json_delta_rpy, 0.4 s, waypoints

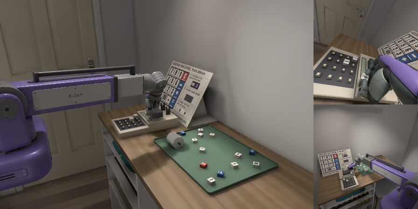R 612 251 86, -17 7 -98, 39 92 0, 0, tips 19 32 104, 19 61 105, 7 32 71, -8 28 65, -17 31 57. Base. Camera 163 -818 558, 40 85 -34, 90 -44 -4

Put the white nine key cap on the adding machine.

{"arm": {"position": {"x": -31.6, "y": 38.8, "z": -20.4}, "rotation": {"roll": 0.7, "pitch": 1.4, "yaw": 18.5}, "thumb": {"thumb_x": -1.1, "thumb_y": 2.0, "thumb_z": -2.1}, "index": {"index_x": 1.0, "index_y": -6.2, "index_z": -3.2}, "middle": {"middle_x": 0.0, "middle_y": 0.1, "middle_z": 0.0}, "ring": {"ring_x": 0.4, "ring_y": 0.5, "ring_z": -0.4}, "little": {"little_x": 0.7, "little_y": 0.1, "little_z": 0.6}}, "base": {"forward": 0.2, "left": -0.3, "turn_left": 0.0}}
